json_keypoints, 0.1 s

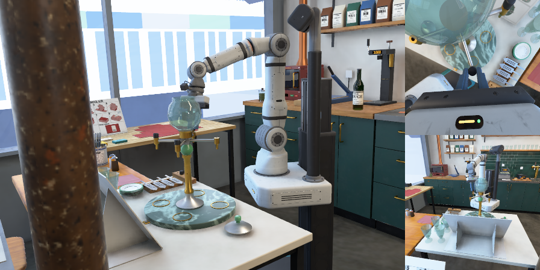R 414 128 305, 13 23 -96, 87 -49 0, 19. Base. Camera 495 1560 557, -8 -98 -20, -99 9 -5
{"arm": {"points": [398.1, 100.8, 420.6, 397.4, 137.8, 304.8, 431.2, 118.7, 305.0]}, "base": [0.0, 0.0, 0.000]}

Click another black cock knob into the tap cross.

{"arm": {"points": [399.5, 100.3, 410.2, 406.5, 132.2, 294.3, 423.9, 122.3, 294.3]}, "base": [0.1, 0.0, 0.000]}
